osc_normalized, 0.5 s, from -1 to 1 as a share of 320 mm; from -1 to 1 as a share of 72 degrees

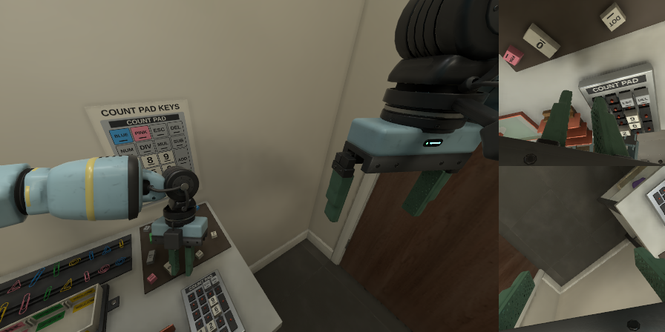R 385 -197 305, 0 0 -100, 0 100 0, 110. L 464 131 66, -37 5 -93, -14 -99 0, 23. Base. Camera 226 -8 470, 87 -8 -49, -9 -100 0

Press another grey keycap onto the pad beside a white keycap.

[0.000, 0.000, 0.000, 0.000, 0.000, 0.000, -1.00, 0.235, 0.161, -0.058, -0.001, 0.002, 0.544, 0.58, 0.000, 0.000, 0.000]
